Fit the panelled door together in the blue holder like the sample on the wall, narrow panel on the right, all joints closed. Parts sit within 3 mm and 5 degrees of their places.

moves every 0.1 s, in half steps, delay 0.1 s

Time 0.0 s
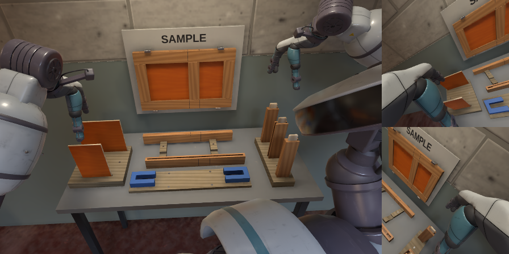C536 R582590447500600500471500596119t521486652i530630654m506630655e693585404 L417598395500600500530500405119t522514652i530370654m506370654e399614284

hold
B497503494
B490510480
B480519462
B472527448
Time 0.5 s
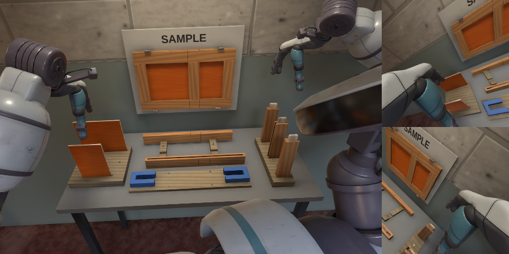C536 R586590444500600500474500597119t521486652i530630654m506630655e694585400 L420599399500600500527500404119t522514652i530370654m506370654e398614285

B469530442
B472528446
B478522458
B488512477
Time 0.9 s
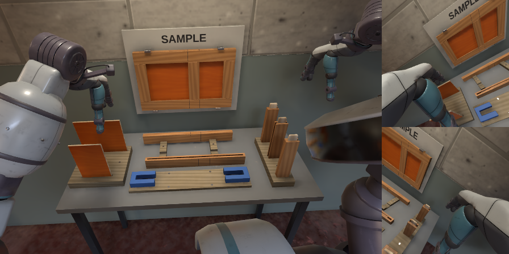C536 R604589425500600501489499599119t521486652i530630654m506630655e705585367 L433598405500600501512501401119t522514652i530370654m506370654e395614298

hold
hold
hold
hold
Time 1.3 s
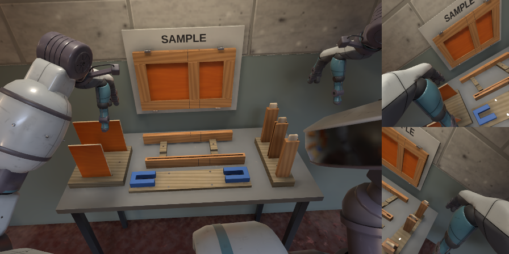C536 R607590423500600500492500600119t521486652i530630654m506630655e706585357 L435598407500600500509500400119t522514652i530370654m506370654e394614301

hold
hold
hold
hold
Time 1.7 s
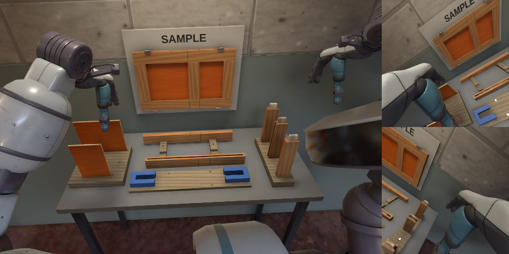C536 R607589422500600500492500600119t521486652i530630654m506630655e706585358 L435598407500600500509500400119t522514652i530370654m506370654e394614301

E504498
E523487
E550471
E573458
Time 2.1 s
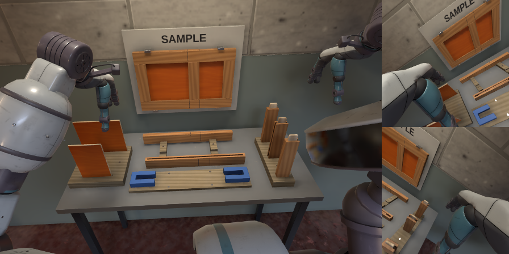C536 R607590422500600500492500600119t521486652i530630654m506630655e706585358 L435598407500600500509500400119t522514652i530370654m506370654e394614301

E578455
E559466
hold
hold
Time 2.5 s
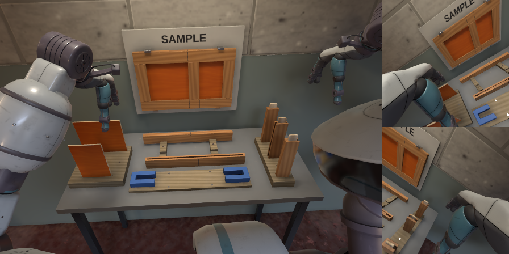C536 R607590423500600500492500600119t521486652i530630654m506630655e706585358 L435598407500600500509500400119t522514652i530370654m506370654e394614301

hold
hold
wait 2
L506510501t500499500i500501500m500501500
L517522506t500496501i500504501m500505500
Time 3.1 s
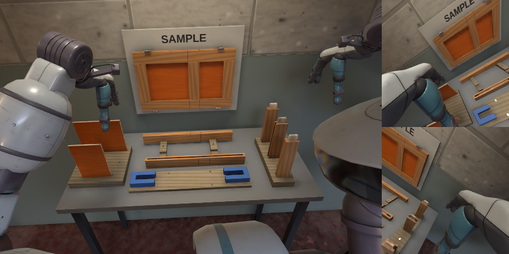C536 R607590423500600500492500600119t521486652i530630654m506630655e706585358 L435598407500600500509500400119t522514652i530370654m506370654e394614301

L538540511t500493501i500507501m500508500
L556552516500502500500t500491501i500509501m500510500
L575560523t500489500i500510500m500510500
L588558526500502500500t500489500i500510500m500511500
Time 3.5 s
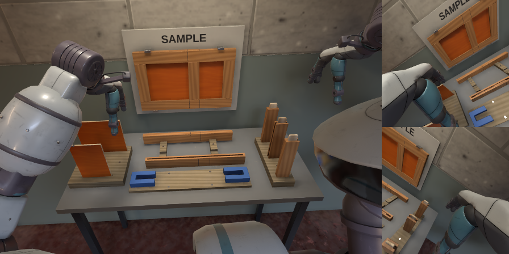C536 R607590422500600500492500600119t521486652i530630654m506630655e706585358 L442605409500600500509500400108t522506653i530378655m506378654e396617303

L593556529500502500500t500489500i500510500m500511500
L594554530t500490500i500510500m500511500
L595554528500502500500t500489500i500511500m500511500
L594556527500502500500t500489500i500511500m500511500
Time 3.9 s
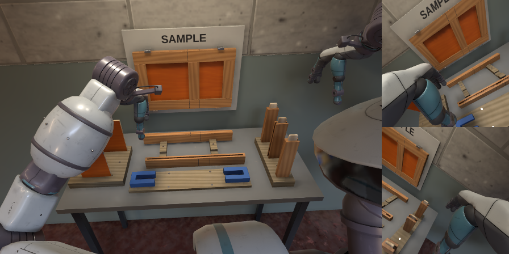C536 R607590423500600500492500600119t521486652i530630654m506630655e706585358 L460617415500600500508500400081t522493653i530391655m506391654e402626314

L594556527t500489500i500511500m500511500
L593554529501504498500t500490500i500510500m500511500
L591558528t500491500i500511500m500511500
L586564525t500491500i500506500m500505500
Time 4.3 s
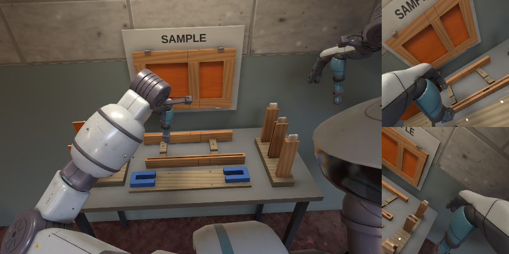C536 R607590423500600500492500600119t521486652i530630654m506630655e706585358 L479628420500600500506500400054t522480653i530405655m506405654e411635326

L579572520500502500500t500498500i500505500m500505500
L570576515t500494499i500507499m500503499
L559580511t500501500i500502500m500501500e526538507
L545578507t500498500m500501500e519536495
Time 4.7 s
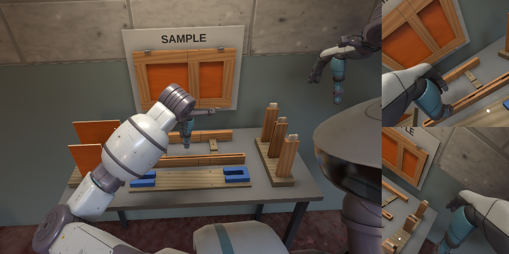C536 R607590423500600500492500600119t521486652i530630654m506630655e706585358 L495642425500600500505500400039t522473653i530414655m506413654e420644334

L528560503t500492499i500504499m500503500
L518540502t499500500i500499500m500501500
L507518500t499500500
L503506499t500503501
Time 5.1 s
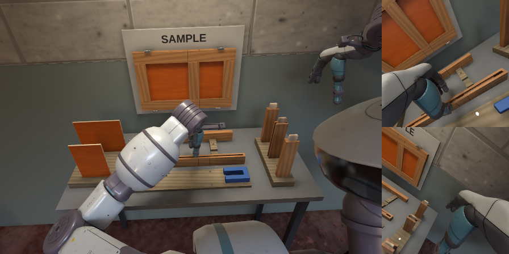C536 R607590423500600500492500600119t521486652i530630654m506630655e706585358 L502655426500600500505500400031t522468653i530417654m506415654e423650333

hold
Lm500499500
hold
L500504500
L500514500
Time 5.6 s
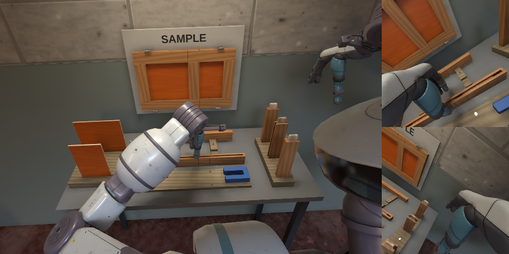C536 R607590423500600500492500600119t521486652i530630654m506630655e706585358 L502655426500600500505500400036t521471653i530414655m506414654e423650333

L500530500500502500500
L500546500
L500550500t500495500i500504500m500503500
L502542501t500494500i500505500m500504500
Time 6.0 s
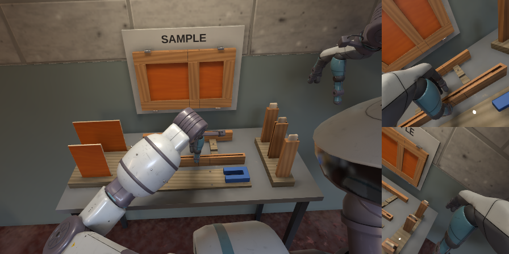C536 R607590423500600500492500600119t521486652i530630654m506630655e706585358 L502662426500600500504500400036t521470653i530414655m506414654e423652330

L502524501502500501500t500494500i500506500m500504500
Lt500495500i500506500m500505500
Lt500495500i500506500m500504500
Lt500495500i500506500m500505500
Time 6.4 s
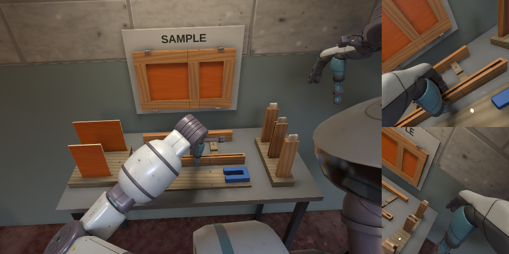C536 R607590423500600500492500600119t521486652i530630654m506630655e706585358 L502667426499600501504501400023t522463654i530421655m506419654e423655328

Lt500500499i500506500m500505500
Li500501499m500505500
Li500500499m500505500
Lm500505500
